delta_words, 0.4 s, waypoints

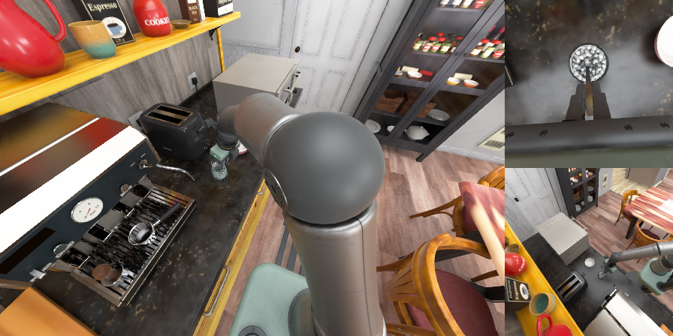R -113 489 440, -23 96 15, 56 0 83, 9. Base. Camera 1521, 0 76 64, 100 0 0

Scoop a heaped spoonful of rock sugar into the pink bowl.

R right 10 up 2 near 8 tipaway 6 tipleft 9 close 9
